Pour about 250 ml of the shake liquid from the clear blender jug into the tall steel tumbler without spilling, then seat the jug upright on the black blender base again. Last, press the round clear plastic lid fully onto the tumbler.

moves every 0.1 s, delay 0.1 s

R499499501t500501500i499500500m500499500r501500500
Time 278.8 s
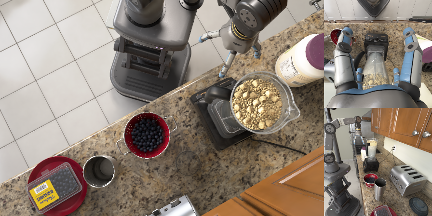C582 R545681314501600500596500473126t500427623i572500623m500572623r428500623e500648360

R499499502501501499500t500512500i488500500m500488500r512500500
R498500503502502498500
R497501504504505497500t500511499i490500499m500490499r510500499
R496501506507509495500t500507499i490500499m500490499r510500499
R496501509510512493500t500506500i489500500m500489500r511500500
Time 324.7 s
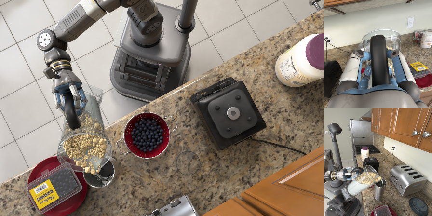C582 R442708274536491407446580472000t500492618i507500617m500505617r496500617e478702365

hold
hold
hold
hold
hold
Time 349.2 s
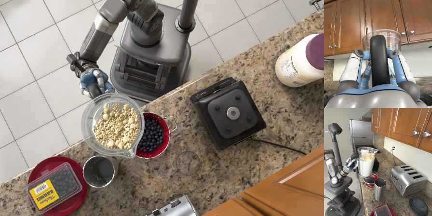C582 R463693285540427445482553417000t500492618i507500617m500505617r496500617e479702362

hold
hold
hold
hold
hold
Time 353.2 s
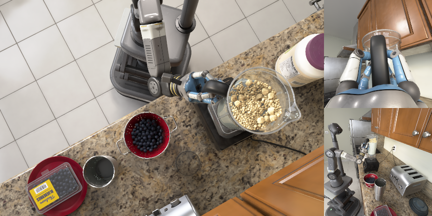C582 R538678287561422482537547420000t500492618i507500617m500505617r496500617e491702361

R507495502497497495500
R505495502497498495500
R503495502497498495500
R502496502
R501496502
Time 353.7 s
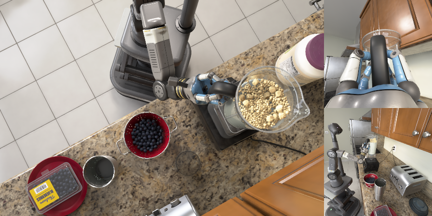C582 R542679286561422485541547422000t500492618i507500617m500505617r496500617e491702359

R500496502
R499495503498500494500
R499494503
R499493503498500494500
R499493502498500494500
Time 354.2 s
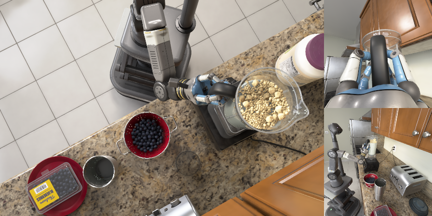C582 R542681286561422485541547422000t500492618i507500617m500505617r496500617e492703358

R500493502498500494500
R500492502498500494500
hold
R499492503
hold
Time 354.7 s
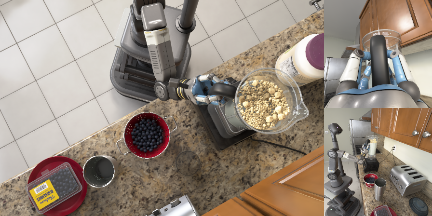C582 R542681286560422484542548423000t500492618i507500617m500505617r496500617e492703358

hold
hold
hold
R500492503498500494500
hold
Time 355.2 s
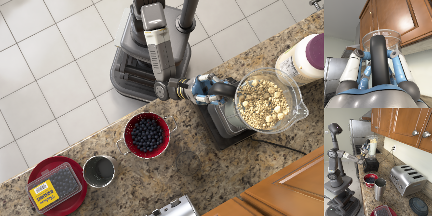C582 R542681286560422484542548423000t500492618i507500617m500505617r496500617e492703358

hold
R499493502
hold
hold
hold
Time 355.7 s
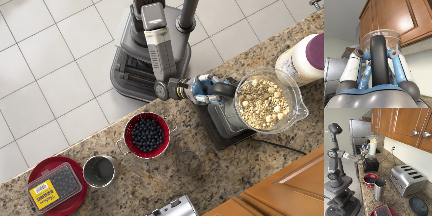C582 R542681286560421484542548423000t500492618i507500617m500505617r496500617e492703358

hold
hold
hold
hold
hold
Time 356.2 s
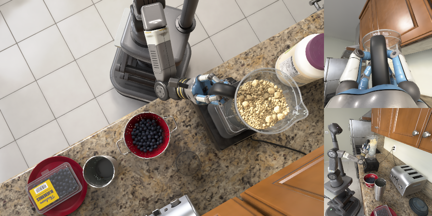C582 R542681286560421484542548423000t500492618i507500617m500505617r496500617e492703358

hold
hold
R499493503497499495500
R499495503
R498496502
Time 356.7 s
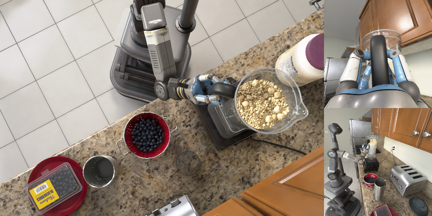C582 R542681286560422484542548423000t500492618i507500617m500505617r496500617e492703358

R498496502497500495500
R498497502
R499498502497500495500
R500498503
R500498503
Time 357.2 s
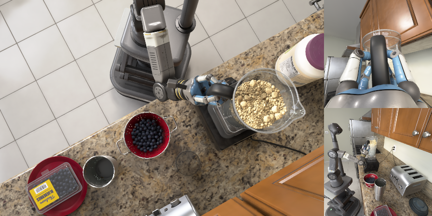C582 R541684286561422485542548423000t500492618i507500617m500505617r496500617e492703357

R500498503
R500498502
R499498502
R499498502
R499497503
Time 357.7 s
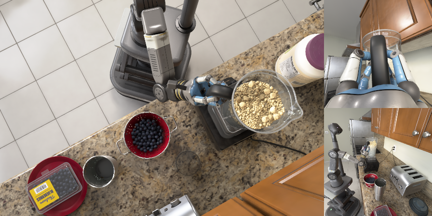C582 R541687286561422484542548423000t500492618i507500617m500505617r496500617e492703356

R500497503
R500497503
R500497502
R500496502
hold
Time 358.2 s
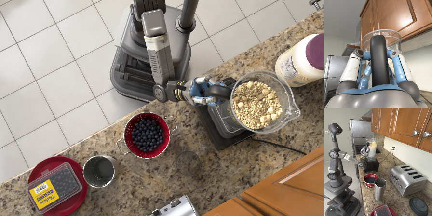C582 R541690286561422485542548423000t500492618i507500617m500505617r496500617e492703355

R500493503
R500494503
hold
hold
R498499502500500502500t500517488i475500480m500476480r522500481
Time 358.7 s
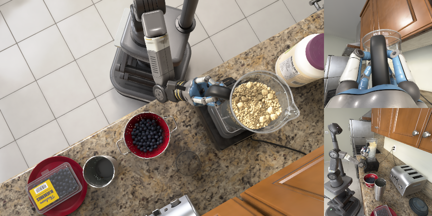C582 R541690286561422485542548423000t500492618i507500617m500505617r496500617e492703355

R498499503500500505500t500506496i490500494m500491494r509500494
R497499503500501507500t500499500i500500501m500501500r499500500
R496500502500502511500t500497500i502500500m500503500r497500500
R496500503500502514500t500496500i503500500m500504500r496500500
R495499503500502515500t500479503i520500503m500520503r479500504
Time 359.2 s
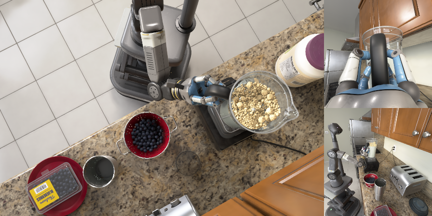C582 R541691287570430483534553423006t500490619i510500619m500509618r494500617e491703358

R495500503501502516500t500463503i537500503m500530504r468500505
R496500503501502516500t500461501i543500502m500528504r470500504
R496500503502502514500t500481501i542500501m500520502r479500502
R498500502502502513500t500499501i533500498m500513501
R498501500503501512500t500507502i502500501
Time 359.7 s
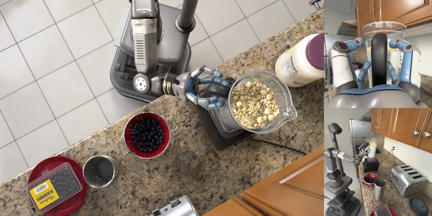C582 R539691288586454479515562423075t500450622i552500621m500539623r461500623e488701366

R497501500503500511500i489500502m500502500r497500500
R495500500502500510500i485500503
R494499501502500508500
R491498503502500506500i495500501
R487498504501500505500
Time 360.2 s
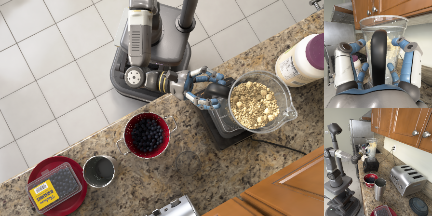C582 R538692288593471478503567426073t500457623i545500623m500543623r457500623e488701369

R478497506501500505500
R470496508502500505500
R467495508502500506500
R469495508501500506500
R476496506501500504500
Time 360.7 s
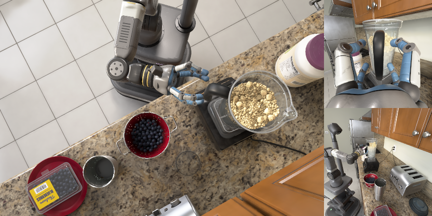C582 R525691291596482477495569428073t500457623i543500623m500543623r457500623e488701371

R485497504501500502500
R493498502500500501500
hold
hold
hold
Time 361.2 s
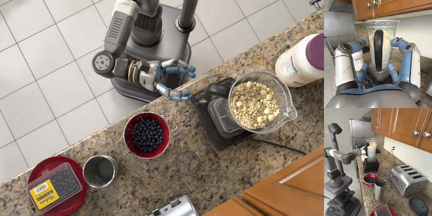C582 R519690293596486476493569428073t500457623i543500623m500543623r457500623e487701370

hold
R499500500
R499500499
hold
hold
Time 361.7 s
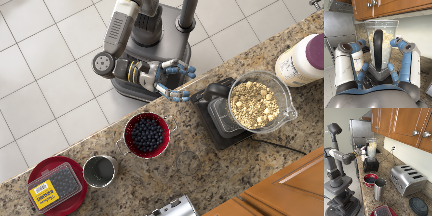C582 R519691292596485476493569428073t500457623i543500623m500543623r457500623e487701370

hold
R500498501
R500493501e500494500
R499486501e500487500
R499479501e500481499
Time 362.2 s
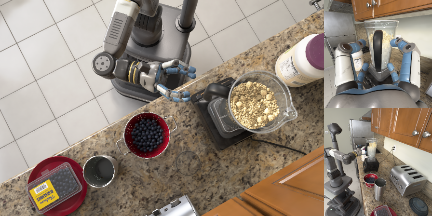C582 R520689292596485476493569428073t500457623i543500623m500543623r457500623e487700370

R499475501e500479499
R499473501e500478499
R499476501e500478500
R499478501e500479500
R499479501e500480500
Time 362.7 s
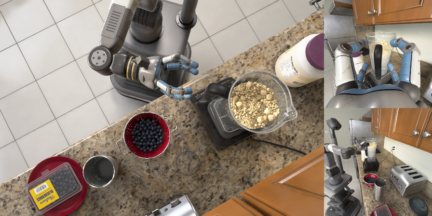C582 R519676292596485476493569428073t500457623i543500623m500543623r457500623e487687370

R499480501e500480500
R499480501e500480500
R499480501e500480500
R499480501e500480500
R499482501e500480500
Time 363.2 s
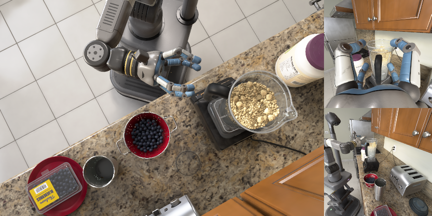C582 R519665292596485476493569428073t500457623i543500623m500543623r457500623e487676370

R499486501e500480500
hold
hold
hold
hold
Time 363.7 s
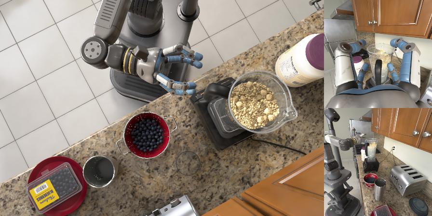C582 R519661292596485476493569428073t500457623i543500623m500543623r457500623e487671370

hold
Rt500507500i493500500m500508501r492500501
Rt500510500i490500500m500512501r488500501
Rm500519499r481500499
Rm500521496r479500496
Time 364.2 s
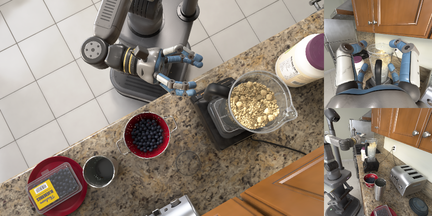C582 R519661292596485476493569428073t500462624i539500624m500549624r451500624e487671370

Rm500521495r479500495
Rm500521493r479500493
Rm500518493r483500494
Rm500514493r486500494
Rm500511495r489500495
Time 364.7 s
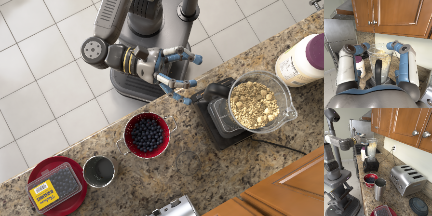C582 R519661292596485476493569428098t500467623i534500623m500579617r422500617e487671370

Rm500508496r491500496
Rm500507497r492500496
Rm500507496r493500496
Rm500507495r493500495
R498501499501502501500
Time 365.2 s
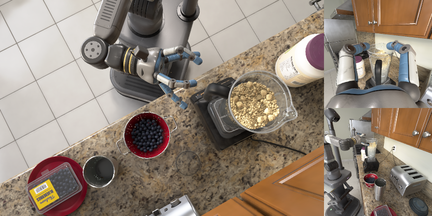C582 R519661292596485476493569428113t500467623i534500623m500593610r407500610e487671370

R496503495502504502500
R492508489503507503500
R489514484504510506500
R484521478505514509500
R480526474506517511500t500501500
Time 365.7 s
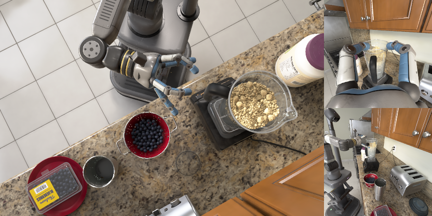C582 R517665287594492466482572433117t500467623i534500623m500597607r402500607e487671370

R478533470508518512500t500501499
R479538468511517512500
R483542466513515512500
R489545466514513511500
R499548466515511510500
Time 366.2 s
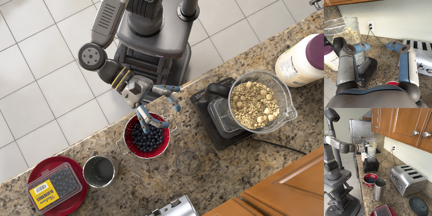C582 R505687267577522440447575460116t500468623i534500623m500597607r402500607e485672364

R507550467515509510500
R514550468514507510500
R517551470513506509500
R520550473511506510500
R522549474509506511500
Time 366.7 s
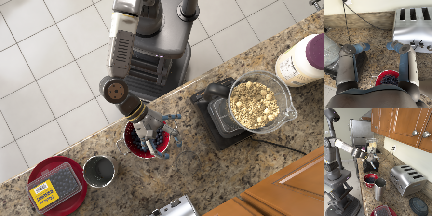C582 R509713250563548439432572486116t500468622i534500623m500597607r402500607e485675352

R525546477506506510500
R527544479504505510500
R527539482502504510500
R525533486500503508500
R522525490498502506500
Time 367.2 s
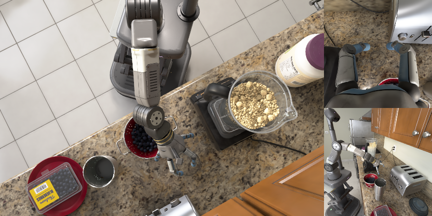C582 R523741236545566440418557502116t500468622i534500623m500597607r402500607e493683334

R518518493498501504500
R512512497499501503500
R507507499499501502500
R503501500
R501499501
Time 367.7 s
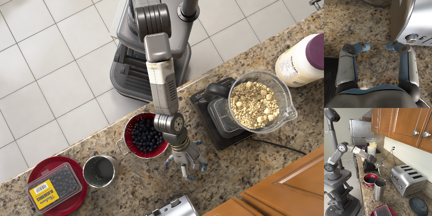C582 R530749232539568438415552503116t500468622i534500623m500597607r402500607e496686331

hold
hold
R500502500
R501507498
R503514494
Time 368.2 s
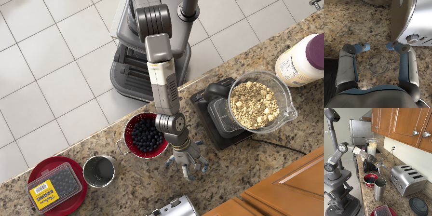C582 R531750232539568438414552503116t500468622i534500623m500597607r402500607e497687330

R505520491
R506524490
R506524490
R504521493
R502517496
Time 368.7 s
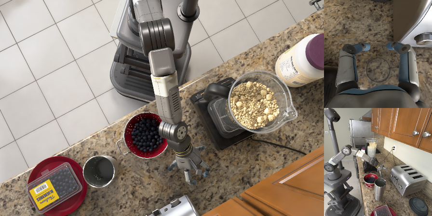C582 R534762226539568438415552503116t500468622i534500623m500597607r402500607e499695322

R500512499
R499510501
R499509502
R499507502
R500503501
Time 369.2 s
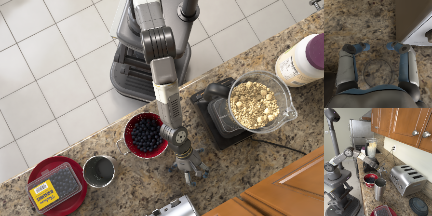C582 R534769225539568438415552503116t500468622i534500623m500597607r402500607e500697320

hold
hold
R499498502
hold
hold
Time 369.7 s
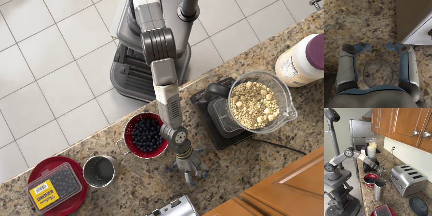C582 R534770225539567438415552502116t500468622i534500623m500597607r402500607e500698319

R499499501m500495504r503500503
Rm500486511r513500510
hold
hold
hold
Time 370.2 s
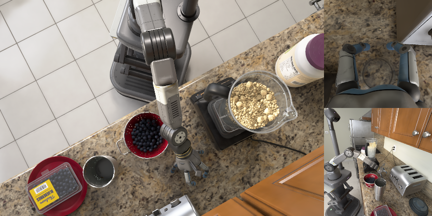C582 R534770225539567438415552502105t500468622i534500623m500586616r413500615e500698319

hold
Rm500496502r502500501
Rt500499501m500495502
Rm500495502r503500502
Rm500495502
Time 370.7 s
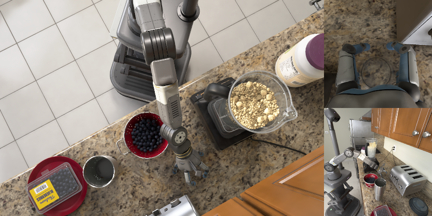C582 R534770225539568438415552502102t500468623i534500623m500583618r414500616e500698319

Rm500497502r504500503
Rm500498501r505500503
Rm500493504r508500504
Rm500488505r514500507
hold
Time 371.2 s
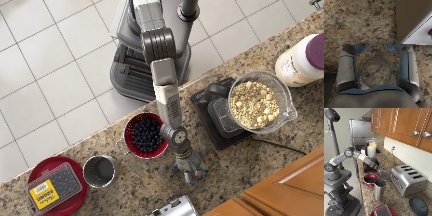C582 R534770225539568438415552502101t500467623i534500623m500582618r416500617e500698319

Rr511500506
hold
hold
Rr511501505
Rr511501505
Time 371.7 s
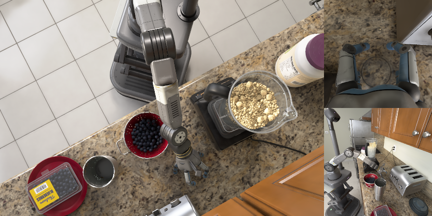C582 R534770225539568438415552503100t500467624i534500623m500581619r417500618e500698319

hold
hold
R499494502
R499489502
R498482503500499499500
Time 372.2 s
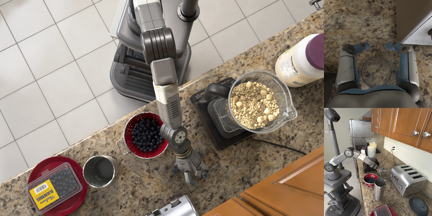C582 R534769225539568438415552503100t500467624i534500623m500581619r417500618e500697320

R497477505
R495474508
R493474510
R494480509
R496487507
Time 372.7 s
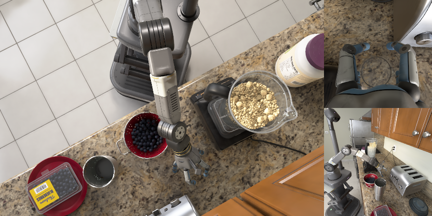C582 R532757229540567438415553502100t500467624i534500623m500581619r417500618e497690326

R498493504
hold
hold
hold
R497495501
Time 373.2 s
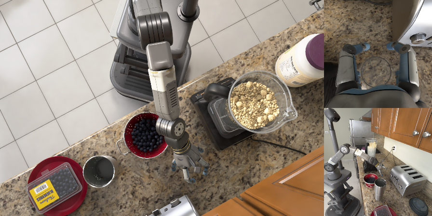C582 R532755230540567438415553502100t500467624i534500623m500581619r417500618e497689327

R495491501499501499500
R490484501500502499500
R486478501500503499500
R480470501500504498500
R474464503500505498500
